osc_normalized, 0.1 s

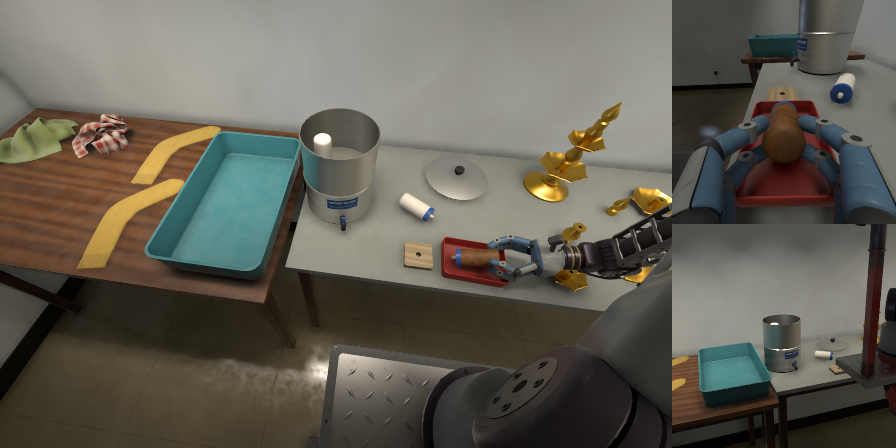R 637 -177 60, 6 94 -34, 100 -6 0, 31, tips 19 -23 146, 18 24 146, -18 25 146, -18 -25 146. Base. Camera 228 200 729, 57 8 -82, 13 -99 0

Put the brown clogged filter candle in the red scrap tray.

[0.000, -0.004, 0.008, 0.000, 0.000, 0.000, 0.26, -0.003, -0.032, 0.000, 0.000, 0.034, 0.000, 0.000, 0.031, 0.000, 0.000, -0.034, 0.000, 0.000, 0.000, 0.000]
